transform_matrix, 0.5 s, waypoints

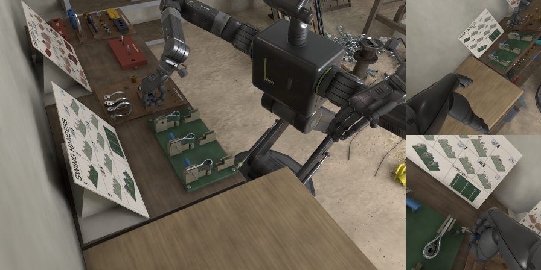R 493 -266 68, 1 3 -100, 96 -28 0, 0, tips 18 37 106, 19 54 108, 7 45 62, -10 42 56, -22 41 51. L 326 366 311, 0 0 -100, -87 49 0, 96, tips 15 12 123, 21 -106 124, 4 -106 125, -13 -107 122, -28 -104 102. Base. Camera 999 546 861, -48 -52 -71, -75 67 2
right matrix: 0.279 0.960 0.008 0.493 0.960 -0.279 0.029 -0.266 0.030 -0.001 -1.000 0.068; gripper: 0.000; thumb: 0.018 0.037 0.106; index: 0.019 0.054 0.108; middle: 0.007 0.045 0.062; ring: -0.010 0.042 0.056; little: -0.022 0.041 0.051
left matrix: -0.490 -0.872 -0.003 0.326 -0.872 0.490 0.002 0.366 0.000 0.004 -1.000 0.311; gripper: 0.096; thumb: 0.015 0.012 0.123; index: 0.021 -0.106 0.124; middle: 0.004 -0.106 0.125; ring: -0.013 -0.107 0.122; little: -0.028 -0.104 0.102
base: 0.000 0.000 0.000

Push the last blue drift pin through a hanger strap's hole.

right matrix: 0.279 0.960 0.007 0.498 0.959 -0.279 0.041 -0.254 0.041 -0.005 -0.999 0.036; thumb: 0.021 0.054 0.094; index: 0.023 0.037 0.096; middle: 0.007 0.045 0.063; ring: -0.010 0.041 0.057; little: -0.021 0.041 0.051
left matrix: -0.490 -0.872 -0.003 0.326 -0.872 0.490 0.001 0.366 0.000 0.003 -1.000 0.311
